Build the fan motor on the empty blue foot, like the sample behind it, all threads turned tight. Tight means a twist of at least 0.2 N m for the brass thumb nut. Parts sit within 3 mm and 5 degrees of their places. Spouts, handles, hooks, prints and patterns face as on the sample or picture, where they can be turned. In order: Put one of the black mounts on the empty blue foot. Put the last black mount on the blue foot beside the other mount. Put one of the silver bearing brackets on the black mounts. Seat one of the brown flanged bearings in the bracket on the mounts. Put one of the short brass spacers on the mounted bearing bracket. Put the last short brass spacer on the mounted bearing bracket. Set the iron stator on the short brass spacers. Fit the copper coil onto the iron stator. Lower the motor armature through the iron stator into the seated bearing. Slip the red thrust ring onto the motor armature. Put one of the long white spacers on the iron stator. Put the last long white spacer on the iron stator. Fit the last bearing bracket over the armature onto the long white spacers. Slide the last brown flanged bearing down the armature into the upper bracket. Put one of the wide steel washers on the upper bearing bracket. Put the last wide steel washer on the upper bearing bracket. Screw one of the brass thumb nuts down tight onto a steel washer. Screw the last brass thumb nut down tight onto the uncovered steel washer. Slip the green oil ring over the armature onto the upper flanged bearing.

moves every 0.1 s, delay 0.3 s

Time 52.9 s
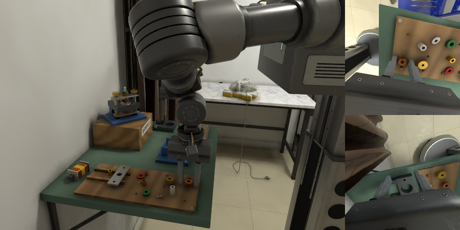C521 R500601516500600500598500480061e520496561 L512607396500600500403500525031e498508345

hold
hold
hold
hold
L500494500
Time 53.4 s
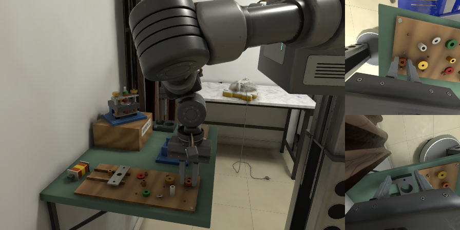C521 R500601516500600500598500480061e520496561 L512607396500600501403500525021e498508344

L500487501
L500474506
Re499500500 L499466513e492470516
L498463526499501500500
L497465537
L497467545
L497471547
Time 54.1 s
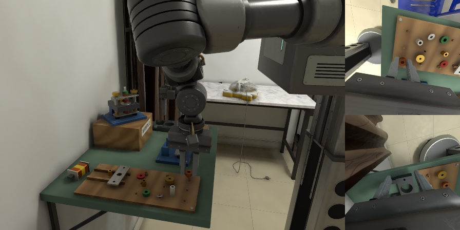C521 R500601516500600500598500480061e520496561 L512598398500600501403500525021e497501346

L496472548
L496473546
L497480545501501500500e500482541
L497491541
L497510534
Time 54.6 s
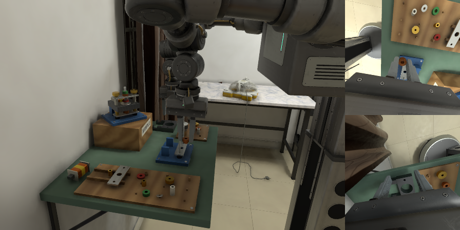C521 R500601516500600500598500480061e520496561 L510583419500600500403500526021e492488367

L498527526500500500500
L498536519
L499535513
L499526508
L500516505
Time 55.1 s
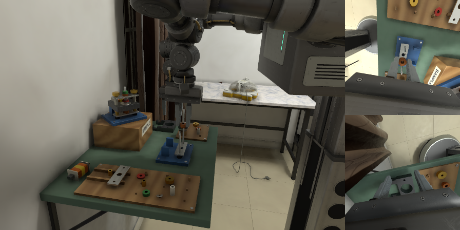C521 R500601516500600500598500480061e520496561 L509582437501600500404501527021e492487385

L500507502
hold
hold
hold
hold
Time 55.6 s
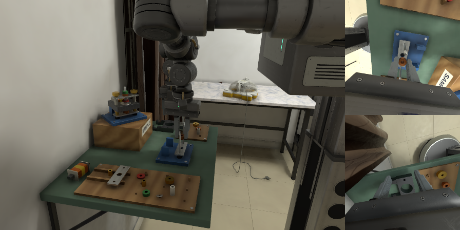C521 R500601516500600500598500480061e520496561 L508593441500600500404500527021e492497390

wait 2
L500505500
L500510500
L500515500
L500516500501500500500
L500514500
L500511500
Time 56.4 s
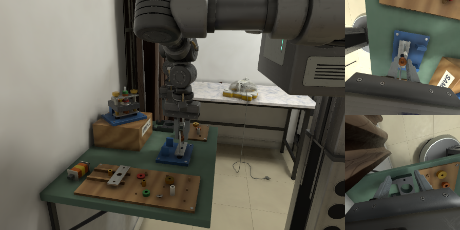C521 R500601516500600500598500480061e520496561 L508595441500600500404500527021e492498390

L500508501
L500507501
L500504500
hold
hold
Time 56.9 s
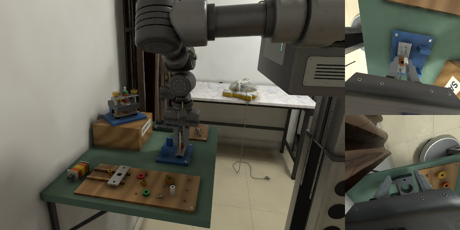C521 R500601516500600500598500480061e520496561 L508602442500600501404500527021e492504390

L500502500500500500510
L500502500500500500505
hold
hold
hold
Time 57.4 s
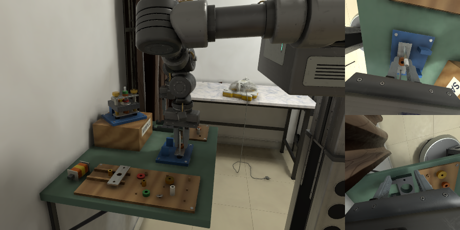C521 R500601516500600500598500480061e520496561 L508602442500600501404500527023e492504390

hold
hold
hold
L500499499
L500496500e500493503
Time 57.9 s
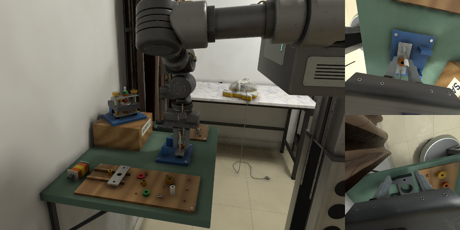C521 R500601516500600500598500480061e520496561 L508603442500600501404500527026e492505390

L500493500e500492503
L501491500
L501492500
L500494500
hold
hold
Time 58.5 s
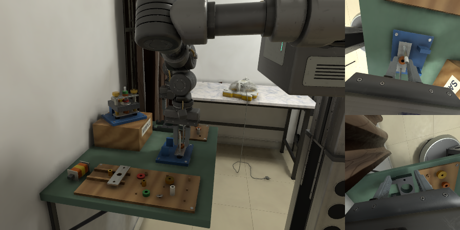C521 R500601516500600500598500480061e520496561 L508600442500600501404500527026e492502390

L500500500500500500483
hold
hold
hold
L500501500
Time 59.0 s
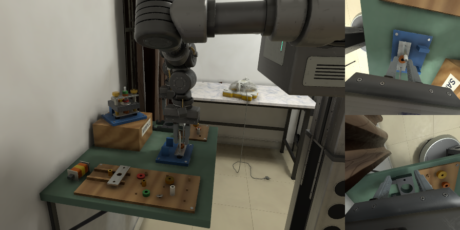C521 R500601516500600500598500480061e520496561 L508599442500600501404500527017e492501390

L501504500
L501507500
L500510500
L499511500
L500513500
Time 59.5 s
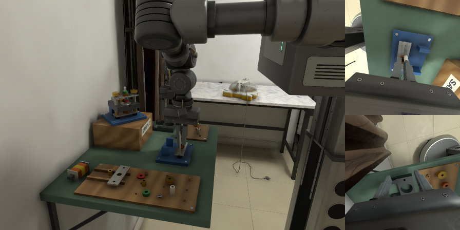C521 R500601516500600500598500480061e520496561 L508600442500600501404500527007e492501390

L500513500
L500514500
hold
hold
L500507500500500500512
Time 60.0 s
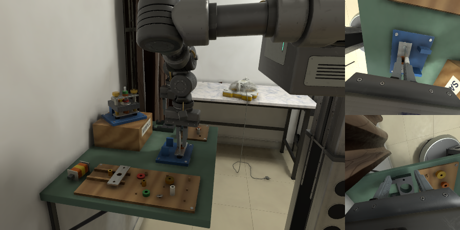C521 R500601516500600500598500480061e520496561 L508602442500600501404499527007e492503391

L500498500
L500480500
L499461500e499468495
L499452498501501500500e500461492
L497455496500504500500e501462491
L490468492500508499500
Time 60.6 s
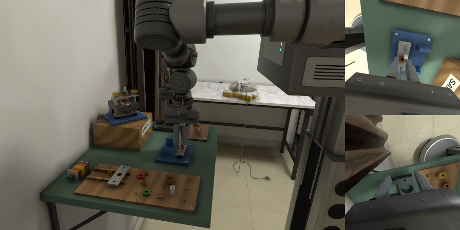C521 R500601516500600500598500480061e520496561 L508597442500600500404500527019e492501391

L481479489500513500500
L476492485500517500503
L473498483500520500500
L473503482499520500500
L473506482500521500500
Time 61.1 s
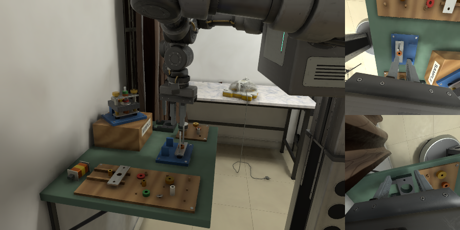C521 R500601516500600500598500480061e520496561 L504581439500600501407500536019e492486385

L473510482500521500500
L472512482500521500500
L472513482500520501500
L472513482500521501500e500503491
L473514482500521501500e500503493
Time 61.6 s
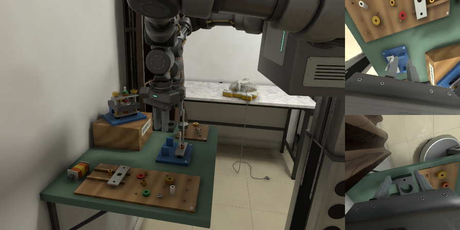C521 R500601516500600500598500480061e520496561 L490583430501600501427500568022e492485376

L473513482500521500500e500502495
L473513482500520500500
L472513483500521501500
L473513483500521501500
L473513482500521501500
